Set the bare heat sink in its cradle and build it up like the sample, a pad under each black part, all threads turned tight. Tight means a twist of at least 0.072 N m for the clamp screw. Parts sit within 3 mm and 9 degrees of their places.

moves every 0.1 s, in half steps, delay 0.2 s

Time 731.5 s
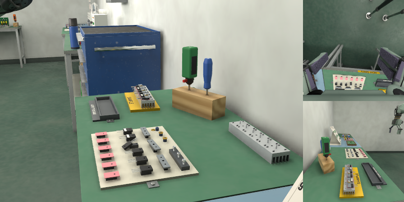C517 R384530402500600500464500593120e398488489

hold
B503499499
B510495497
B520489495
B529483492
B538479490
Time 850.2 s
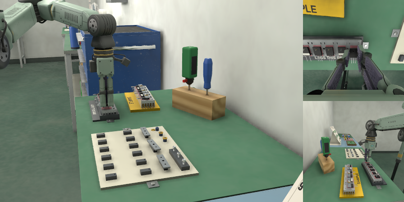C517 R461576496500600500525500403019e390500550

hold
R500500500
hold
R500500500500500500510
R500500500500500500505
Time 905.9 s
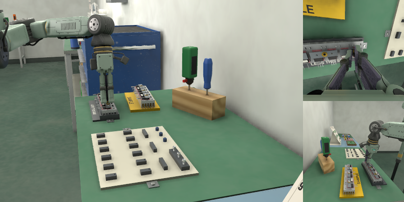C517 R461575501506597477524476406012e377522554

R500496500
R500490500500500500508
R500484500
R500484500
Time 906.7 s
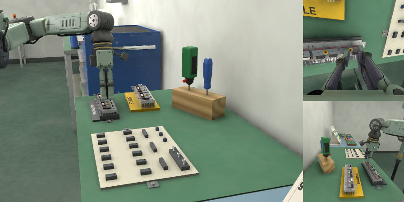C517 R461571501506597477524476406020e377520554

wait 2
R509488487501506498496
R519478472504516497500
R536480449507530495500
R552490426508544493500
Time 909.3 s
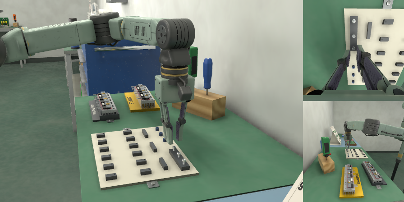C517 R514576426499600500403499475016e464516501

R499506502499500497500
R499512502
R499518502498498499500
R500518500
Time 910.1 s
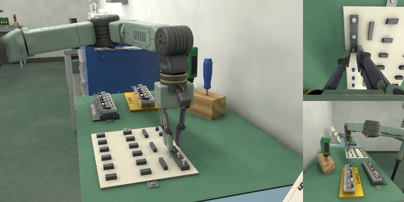C517 R513581426501600500403501474016e464518502

hold
R500500500500500500491
hold
hold
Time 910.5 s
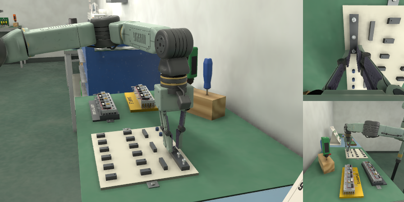C517 R513581426501600500403501475016e464519502

hold
hold
hold
R500476500
R497452505
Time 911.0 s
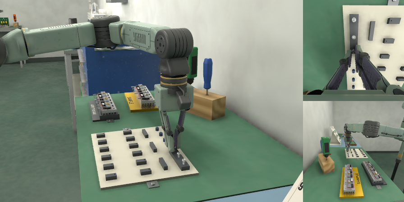C517 R513582426501600500403501475008e464519502

R488432523
R475430544
R462450568
R453478586
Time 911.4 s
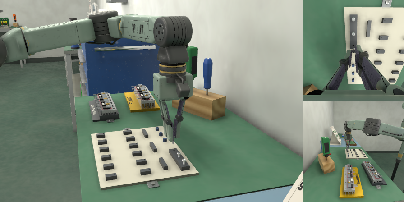C517 R512571430501600500403501475008e461512507

R451494596e440502586
R447500599e434510585
R449502595
R448502597
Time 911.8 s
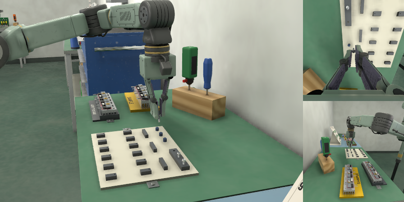C517 R502566448501600499403501474008e448512525

R448500597
R449500595
R448502597
R447502599
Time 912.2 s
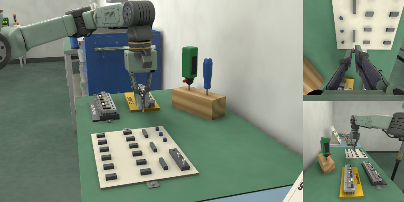C517 R490566468501600499403501475008e430513540

R448500597
R449500595
R448500597
R449500595
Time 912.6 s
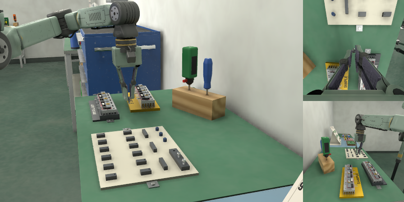C517 R478566489501600499403501475008e408515550

R449500595
R449500595e406522512
R451500596e407514506
R450502598e405482496
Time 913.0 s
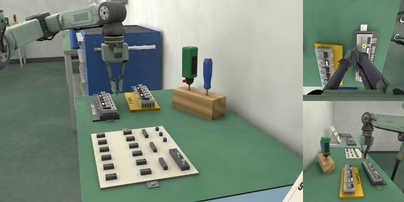C517 R467566509501600499403501475008e386519554

R451504590e417476491
R456508581
R471518557
R484524532
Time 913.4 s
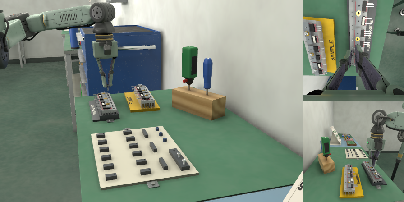C517 R456566529501600499403501475008e367517553

R494516512
hold
R500500500
hold
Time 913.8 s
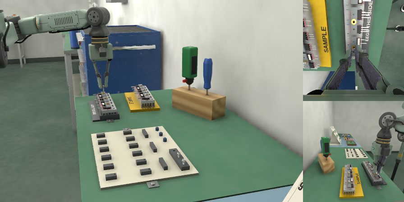C517 R453570535501600499403500475008e364520552

hold
R500502500
R498506499
R498508499
R500510500
R500510500
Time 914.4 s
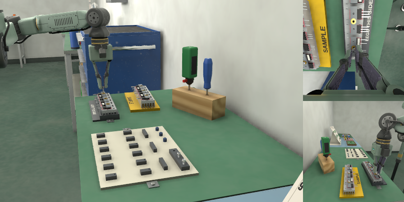C517 R452571535501600500403500475008e364520552

R500508500
R500504500
hold
hold
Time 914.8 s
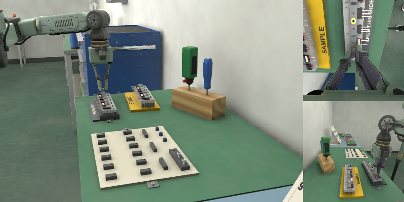C517 R452573535501600500403500475008e364521552

R500510500
R501518498
R501514498
hold
R500500500
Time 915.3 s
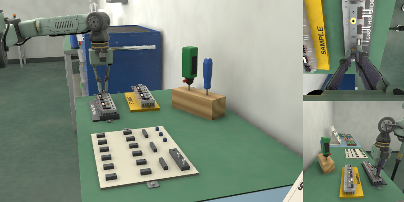C517 R453575535500600500403500475008e364522552

hold
R500500500500500500507
hold
hold
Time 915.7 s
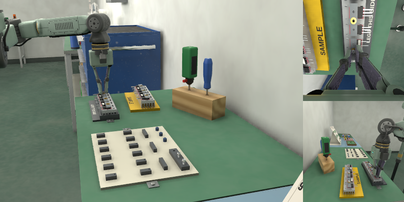C517 R453575535500600500403500475009e364522552

hold
hold
hold
R505484489
R514470473
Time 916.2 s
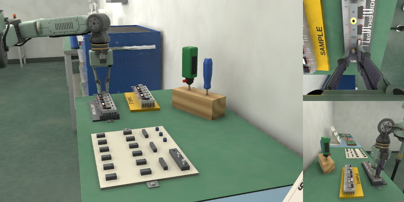C517 R453575535500600500403500475016e364522552

R528474445
R542486418
R551496405
R553498401
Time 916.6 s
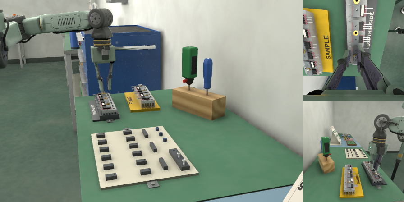C517 R458571524500600500403500475016e373518554

R550500402
R548500403
R551500400
R551500400
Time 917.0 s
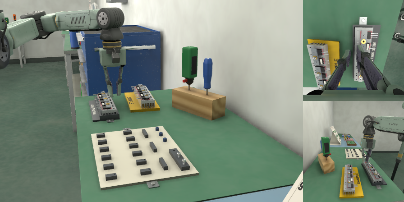C517 R470570503500600500403500475016e394515553

R551500400
R551500400
R551500400
R551500400
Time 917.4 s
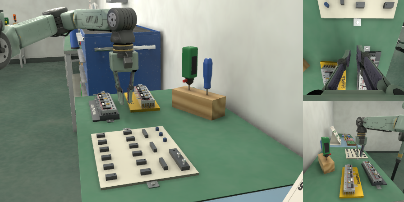C517 R481570482500600500403500474016e417512546

R550500402
R550500402e590502434
R550500402
R551500405
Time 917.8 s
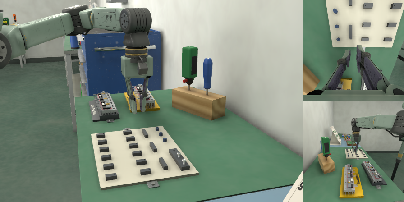C517 R492570461500600500403500475016e439511533

R552500403
R551500400
R551500400501500498500
R551500405
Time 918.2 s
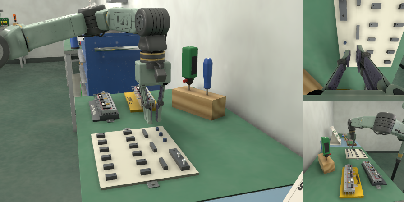C517 R504571440500600500403500474016e455511516

R548506412
R539516424
R526526450
R515532476
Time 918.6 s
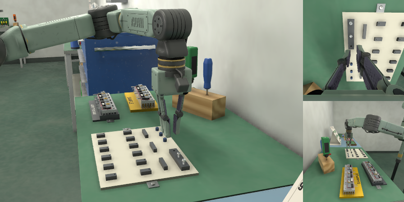C517 R514572421500600501403500474016e466512497

R507522495
hold
R499500502
hold
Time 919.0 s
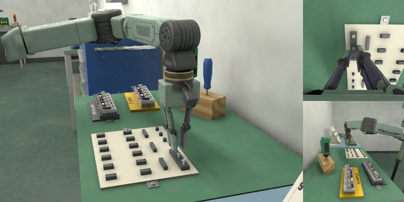C517 R516576417500600501403501474016e467514494

hold
R500506500
R499512502499500502500
R499518502
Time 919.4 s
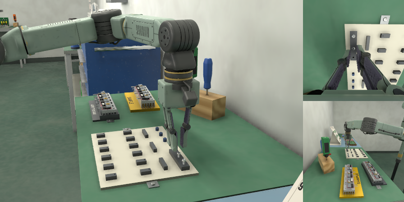C517 R516577418501600500403501474016e467514494

R501518503
R500516500
R500514500
hold
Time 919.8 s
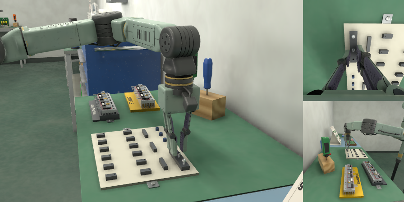C517 R515580418500600500403500474016e467516494

hold
R500500500500500500492
hold
hold
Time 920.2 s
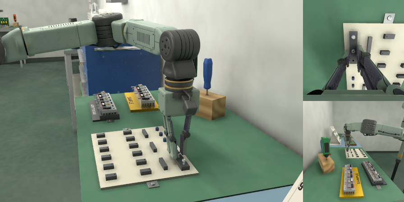C517 R515581418500600500403500474014e467517494

hold
hold
R500500500500500500497
hold
hold
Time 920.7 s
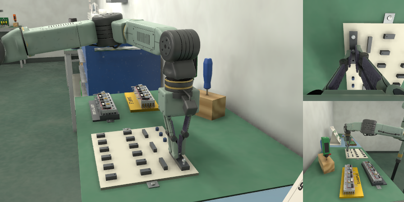C517 R515581418500600500403500474008e467517494

R500480500
R498456504
R491436518
R479430536
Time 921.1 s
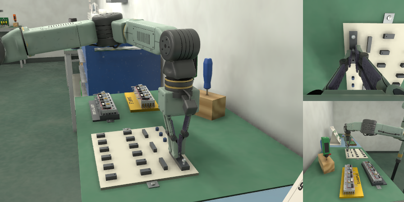C517 R515579418500600500403500475008e467514494

R466446561
R457474579
R451492590
R450498589e447504585
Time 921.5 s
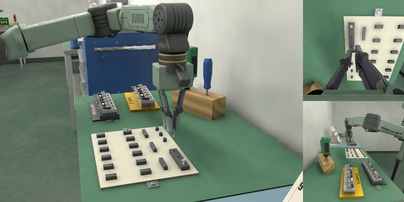C517 R510566428500600500403500474008e460508507

R448500592
R449502591
R449502591
R450500589
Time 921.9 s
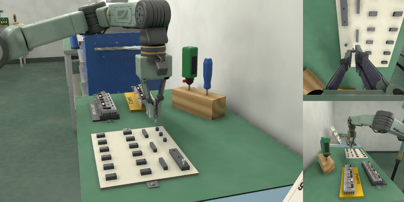C517 R499566447500600500403500475008e447509525

R448500592
R448502592
R449502591
R449500591
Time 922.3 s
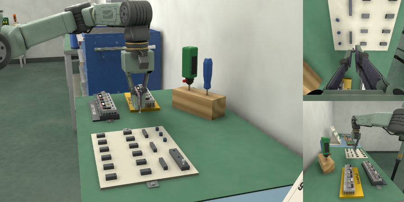C517 R488566466500600500403500475008e430510539

R449500591
R449500591
R451500592
R451500590
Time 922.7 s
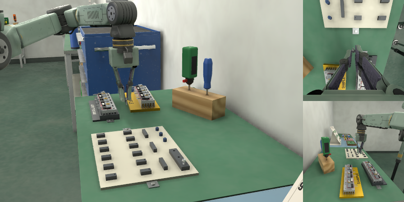C517 R476566485500600500403500475008e409512549

R450500589
R450502589
R452504583
R460510574
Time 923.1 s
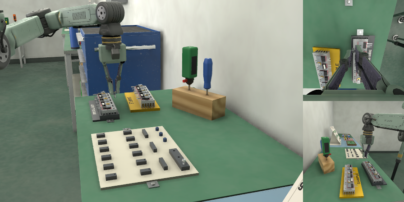C517 R465566505500600500403500474008e387515554

R472518551e450522501
R485522528e472520501
R495516511e490514502
Re497502501
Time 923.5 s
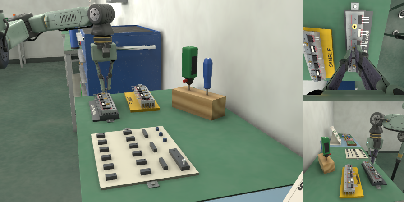C517 R457569518500600499403500474008e375519554

hold
hold
hold
hold
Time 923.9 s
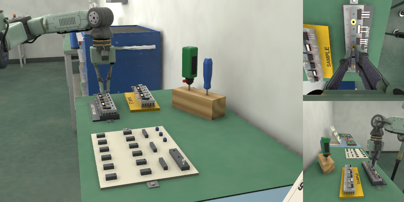C517 R457570519500600500403500475008e375520554

R500504500
R500506500
R498508499
R498510499
R500510500
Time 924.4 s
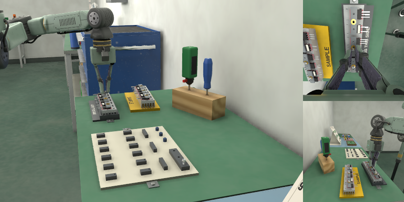C517 R457571519500600500403500474008e374520554

R502508501
hold
hold
hold
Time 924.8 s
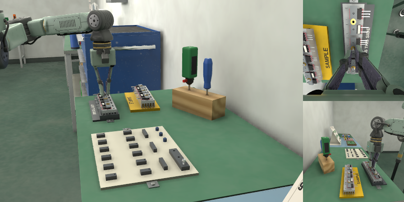C517 R457573519500600500403500474008e374521554

R498510499
R498520499
hold
R499504502
